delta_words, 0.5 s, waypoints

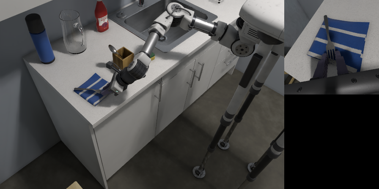R -159 876 758, -67 73 11, 16 0 99, 20. Camera 909, 1 77 64, 100 -2 0

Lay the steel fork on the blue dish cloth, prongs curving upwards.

R down 15 tipaway 0 open 11
